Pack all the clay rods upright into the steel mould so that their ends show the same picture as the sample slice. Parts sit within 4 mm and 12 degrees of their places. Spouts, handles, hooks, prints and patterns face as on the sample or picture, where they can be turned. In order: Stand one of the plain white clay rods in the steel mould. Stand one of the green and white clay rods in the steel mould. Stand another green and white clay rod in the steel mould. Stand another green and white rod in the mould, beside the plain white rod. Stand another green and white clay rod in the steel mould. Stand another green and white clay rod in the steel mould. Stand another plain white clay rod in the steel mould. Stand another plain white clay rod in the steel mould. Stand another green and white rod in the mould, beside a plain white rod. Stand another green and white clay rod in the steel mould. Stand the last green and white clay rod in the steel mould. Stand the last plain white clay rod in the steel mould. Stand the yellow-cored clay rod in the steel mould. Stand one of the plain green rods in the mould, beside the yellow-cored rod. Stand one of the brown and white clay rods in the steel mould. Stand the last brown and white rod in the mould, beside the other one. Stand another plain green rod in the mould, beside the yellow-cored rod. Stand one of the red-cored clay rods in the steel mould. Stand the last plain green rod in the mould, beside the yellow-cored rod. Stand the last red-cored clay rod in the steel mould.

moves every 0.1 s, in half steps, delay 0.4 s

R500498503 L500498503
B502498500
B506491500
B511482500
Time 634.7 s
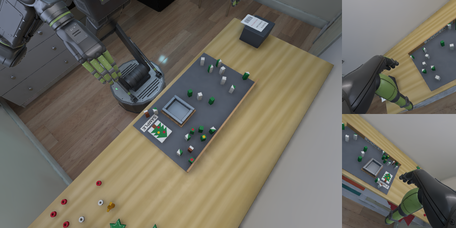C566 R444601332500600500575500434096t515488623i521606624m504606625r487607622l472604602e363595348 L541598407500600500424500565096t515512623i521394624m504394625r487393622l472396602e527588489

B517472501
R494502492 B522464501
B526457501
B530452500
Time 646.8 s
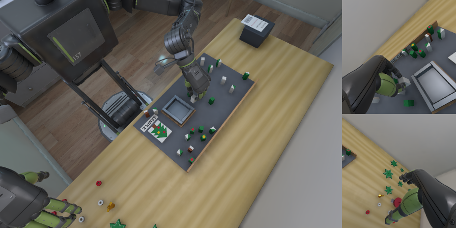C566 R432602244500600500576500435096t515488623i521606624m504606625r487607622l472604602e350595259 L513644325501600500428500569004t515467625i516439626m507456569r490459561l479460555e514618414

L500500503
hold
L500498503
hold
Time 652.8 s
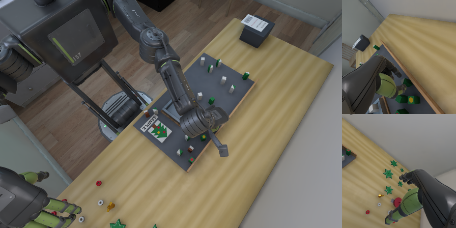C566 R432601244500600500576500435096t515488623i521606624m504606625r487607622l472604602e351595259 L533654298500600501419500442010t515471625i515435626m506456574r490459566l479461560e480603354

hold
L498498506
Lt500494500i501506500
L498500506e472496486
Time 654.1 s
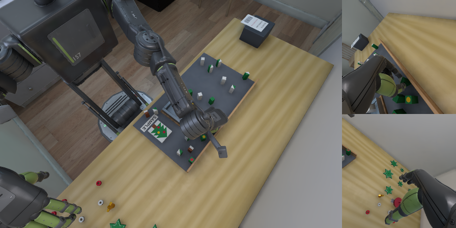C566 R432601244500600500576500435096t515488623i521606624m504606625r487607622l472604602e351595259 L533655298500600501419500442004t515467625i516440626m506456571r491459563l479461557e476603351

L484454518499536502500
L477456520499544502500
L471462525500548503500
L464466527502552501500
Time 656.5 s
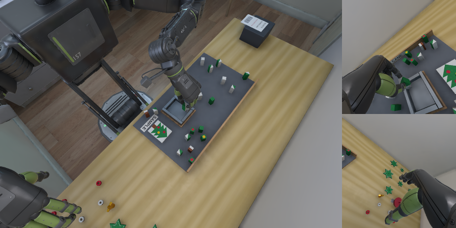C566 R432601244500600500576500435096t515488623i521606624m504606625r487607622l472604602e350595259 L507642318501600500420500560004t515467625i516440626m506456569r491459561l479460555e515605405

L503530505500500500500t501495499i500504499r499499499
L503530505
L502524504
L500516503
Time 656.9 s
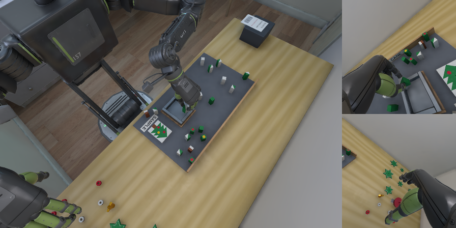C566 R432601244500600500576500435096t515488623i521606624m504606625r487607622l472604602e350595259 L508647318501600500420500560004t515467625i516440626m506456569r491459561l479460555e515608405

L500508503
hold
hold
hold
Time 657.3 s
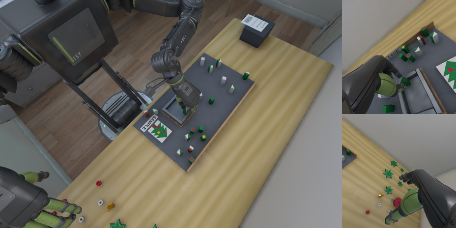C566 R432601244500600500576500435096t515488623i521606624m504606625r487607622l472604602e350595259 L508653318500600501420500560004t515467625i516440626m506456569r490459561l478460555e514611406

L500500503t500497499i500502499
L500502503t499500500i500501500
L500502503t500502500i500498500
Lt500504500i499496500
L500498503t501504500i500495500
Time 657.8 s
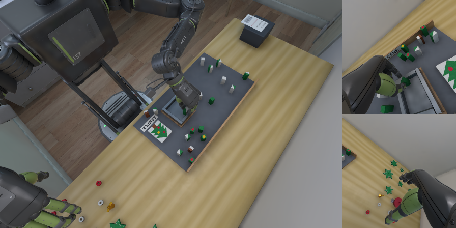C566 R432601244500600500576500435096t515488623i521606624m504606625r487607622l472604602e350595259 L508653318500600501420500560004t515467625i515440626m506456569r490459561l478460555e514611406

L500494503m500500501r500500501l500500501
L500486503500502500500t500501500i500499500m500500502r500500502l500501502
L497480503500506500500m500501504l501502503
L483474504500512500500r500500502l501501503
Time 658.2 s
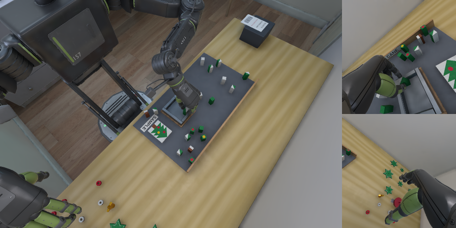C566 R432601244500600500576500435096t515488623i521606624m504606625r487607622l472604602e350595259 L508654319500600501420500560010t515471625i515436626m506456569r490459561l478460555e514612406

L465470507500516500500m500500502r500500502e503480500
L449478506500516500500m500500502r500500502
L439490506500516500500l500500501
L435498507500518500500r500501501
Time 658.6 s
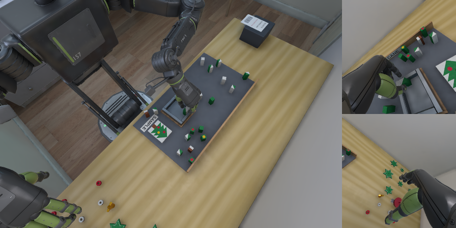C566 R432601244500600500576500435096t515488623i521606624m504606625r487607622l472604602e350595259 L507650319500600501423500564011t515472625i515435626m506457572r490459563l479461558e515610407

L435502507499518502500r500501501
L435504507499516502500
L437506509500516500500r500500501
L441508510500516500500
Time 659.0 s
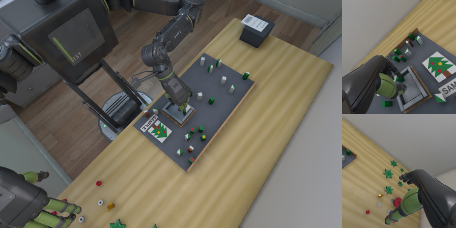C566 R431601244500600500576500435096t515488623i521606624m504606625r487607622l472604602e351596259 L495647320501600501432500573011t515472625i515435626m506457574r490459565l479461559e515608405

L448512508500516500500
L465512507500516500500
L479508506500514500500
hold
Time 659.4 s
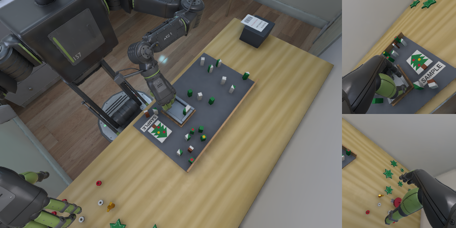C566 R432601244500600500576500435096t515488623i521606624m504606625r487607622l472604602e351596259 L480649321501600500442500582011t515472625i515435626m506457574r490460566l479461559e513610402

hold
L500498503
hold
hold
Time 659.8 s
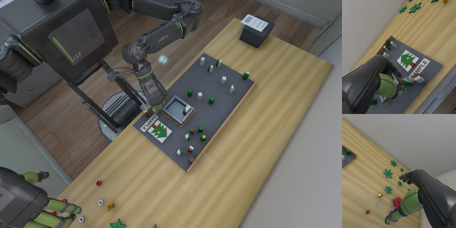C566 R432601244500600500576500435096t515488623i521606624m504606625r487607622l472604602e351596259 L476651322501600500449500586011t515472625i515435626m506457574r490460566l479461559e513612401

L498502499499502502500e500496500
L500504494499506502500
L501508496
L499514502
L499514504
L500510503
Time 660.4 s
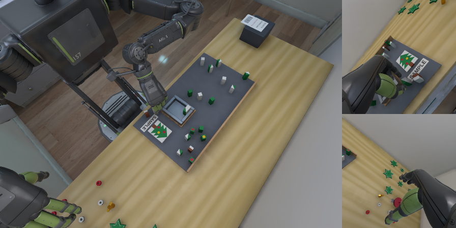C566 R432601244500600500576500435096t515488623i521606624m504606625r487607622l472604602e351595259 L476652321501600500450500587011t515472625i515435626m506457574r490460566l479461559e513611401

hold
hold
hold
L500500503t500493500i500507500
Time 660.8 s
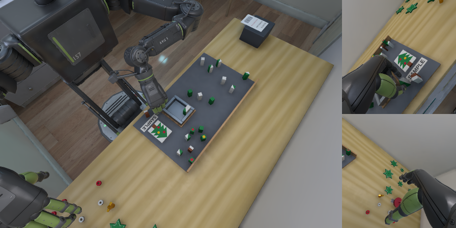C566 R432602244500600500576500435096t515488623i521606624m504606625r487607622l472604602e351595259 L476655320501600500451500587011t515472625i515435626m506457574r490460566l479461559e513613402

L500502503
L499502504t500493499i501507499
Lt500497499
L500498503t500494498i501506498m500500498r500500498l500500499
L500494503m500500497r500500497l501500498
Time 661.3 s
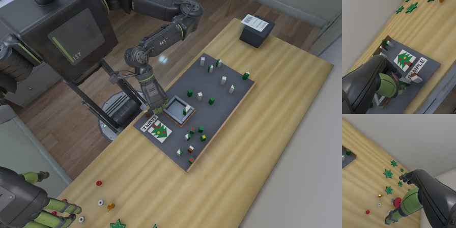C566 R432601244500600500576500435096t515488623i521606624m504606625r487607622l472604602e351595259 L476655320501600500451500587004t515468625i515439626m506457574r490460566l479461559e513614402

L500486503500498500500m500500497r500500497l501500497
L502478501498494499500t501495499m500500497r500500497
L507464501498488499500
L514450499500486500500m500500498r500499498l500499499
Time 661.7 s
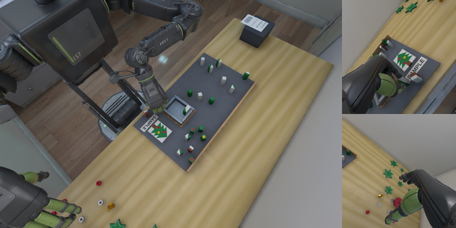C566 R432602244500600500576500435096t515488623i521606624m504606625r487607622l472604602e351595259 L476655321501600500451500587004t515467625i516440626m506457572r490460564l479461558e513614402

L530448497500486500500
L548452494500486500500
L559460493500484500500
L563472491500484500500e507480514
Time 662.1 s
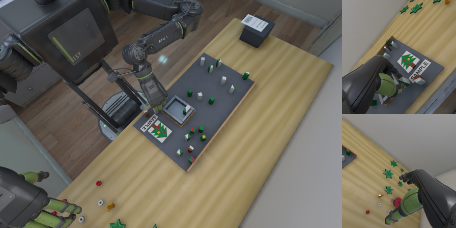C566 R432601244500600500576500435096t515488623i521606624m504606625r487607622l472604602e351595259 L477648320501600500445501583004t515468625i516440626m506457570r490459562l479461556e513610400

L567482490500486500500e504486511
L569490491500486500500e504492511
L562500490498486499500e502498507
L551508494498486499500
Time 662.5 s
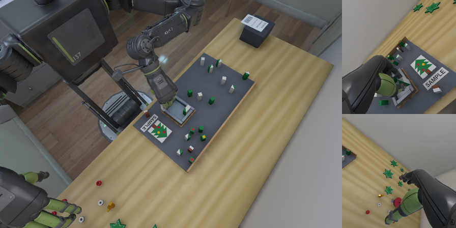C566 R432601244500600500576500435096t515488623i521606624m504606625r487607622l472604602e351595259 L489640318501600500436500577004t515468625i516440626m506456569r490459561l479460555e514605402

L532510496500486500500
L516512500500488500500
hold
L500500503
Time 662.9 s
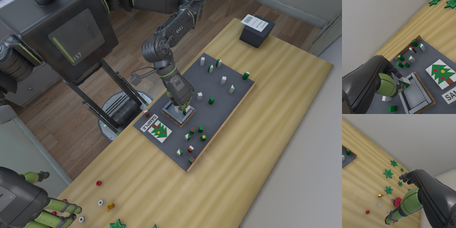C566 R432601244500600500576500435096t515488623i521606624m504606625r487607622l472604602e350595259 L504640315501600500427500568004t515467625i516440626m506456569r490459561l479460555e515604404

hold
hold
L499508502500494500500
L499516502501492498500
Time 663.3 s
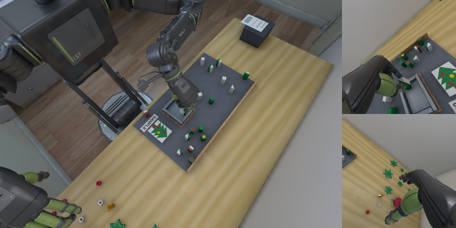C566 R432601244500600500576500435096t515488623i521606624m504606625r487607622l472604602e350595259 L505642315501600500424500566004t515467625i516440626m506456569r490459561l479460555e514605403

L499524502
L503528503500498500500
L505530504
L503530505
L502524504
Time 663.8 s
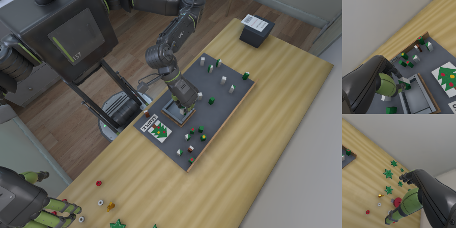C566 R432601244500600500576500435096t515488623i521606624m504606625r487607622l472604602e350595259 L504644315501600501422500563004t515468625i516440626m506456569r490459561l479460555e514607402

L500518503
hold
hold
hold
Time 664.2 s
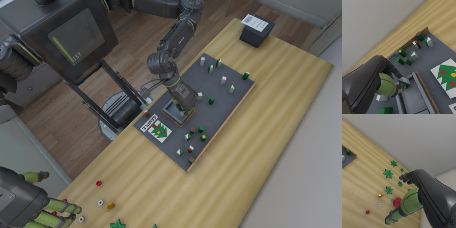C566 R432601244500600500576500435096t515488623i521606624m504606625r487607622l472604602e350595259 L505651315501600501422500562004t515468625i516440626m506456569r490459561l479460555e514611403

L500500503t501497499i500502499
L500504503t500499500i500501500
Lt500502500i500498500
Lt500504500i500496500
L500496503t500505500i500495500
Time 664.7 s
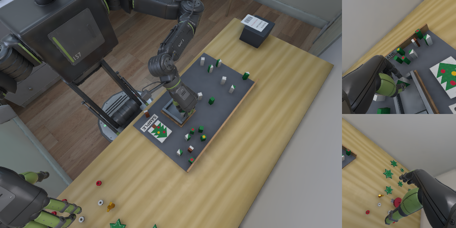C566 R432601244500600500576500435096t515488623i521606624m504606625r487607622l472604602e350595259 L505653315501600501422500562004t515468625i516440626m507456569r490459561l479460555e514611403

L500494503t500503500m500500501r500500501l500500501
L500486503500504500500t500501500m500500502r500500502l500500502
L502480504500508500500t500499500i499500500m500501503r500501503
L514474512498514499500m500500502r500501503l500500502
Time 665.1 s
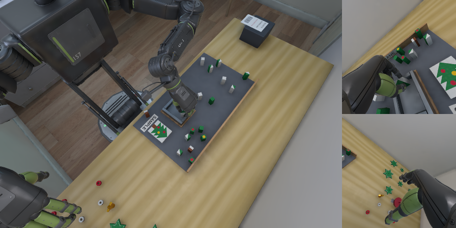C566 R432601244500600500576500435096t515488623i521606624m504606625r487607622l472604602e350595259 L505654315501600501422500562010t515471625i516436626m507457569r490459561l479460555e514612403

L530472523497520500500m500500502r500500502e510482543
L554478539499522502500m500500502r500500502e512482566
L574486552500522500500m500500502l500501501e510488583
L591492563500522500500e505490589
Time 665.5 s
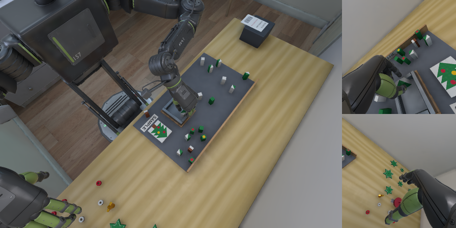C566 R432602244500600501576500435096t515488623i521606624m504606625r487607622l472604602e350595259 L506650316501600501426501567011t515472625i515435626m507457572r490460564l478460558e514610405

L601496570500524500500
L607498572499524502500l501500501
L607502572499522502500
L607502572498522499500
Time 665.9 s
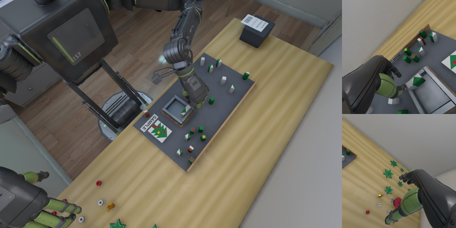C566 R432602244500600501576500435096t515488623i521606624m504606625r487607622l472604602e351596259 L522647326501600500438500578010t515472625i515435626m507457574r490460566l478461559e516607422

L607504572500524497500
L606508573501524498500
L603508571500524500500
L594508563498524499500
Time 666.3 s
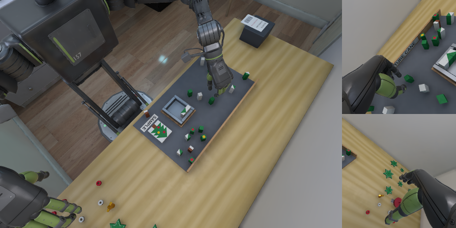C566 R432601244500600500576500435096t515488623i521606624m504606625r487607622l472604602e351596259 L545647341500600499452501588010t515472625i515435626m507457574r490460566l479461560e515607437

L580508554500524497500e505502473
L563508544501524498500e507498461
L548506534501522498500e507498456
L528506522501518498500e506496463
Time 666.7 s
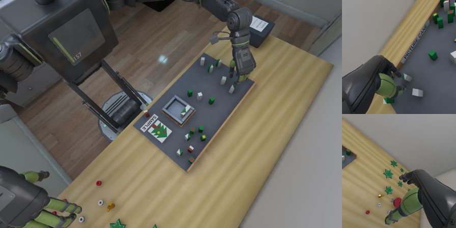C566 R432601244500600500576500435096t515488623i521606624m504606625r487607622l472604602e351596259 L565649354500600499466501594010t515472625i515435626m507457574r490460566l479461560e514608438

L515504513501512498500e504500471
L505502507501508498500e502500483
hold
hold
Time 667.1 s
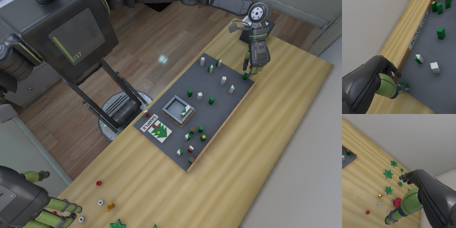C566 R432601244500600500576500435096t515488623i521606624m504606625r487607622l472604602e350595259 L578651363500600499482501598010t515472625i515435626m507457574r490460566l479461560e516608430

hold
hold
hold
L498498499
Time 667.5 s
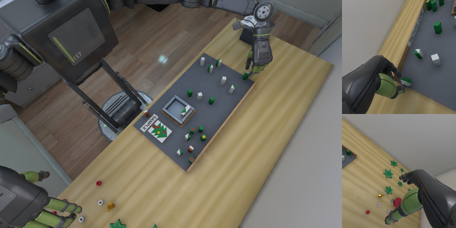C566 R432601244500600500576500435096t515488623i521606624m504606625r487607622l472604602e350595259 L579652364500600499487501599010t515472625i515435626m507457574r490460566l479461560e516608428

hold
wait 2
L494498500500498500500
L493502499
L496506499500498500500
